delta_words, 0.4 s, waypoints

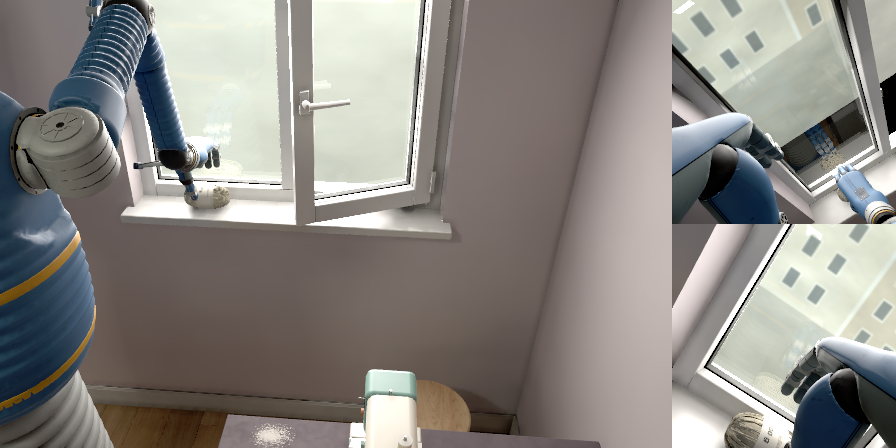R -440 865 1711, 4 91 41, 7 -41 91, 104, tips 26 10 198, 37 140 200, 7 140 200, -22 141 194. L -562 318 1527, 0 100 0, -8 0 -100, 154, tips 26 17 196, 37 -167 199, 7 -168 200, -22 -169 194. Camera 1975, 1 52 86, 100 -1 0

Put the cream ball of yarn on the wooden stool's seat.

R right 5 down 76 away 33 tipaway 0 open 1t500499500i500501500m500500500r500500500 L right 0
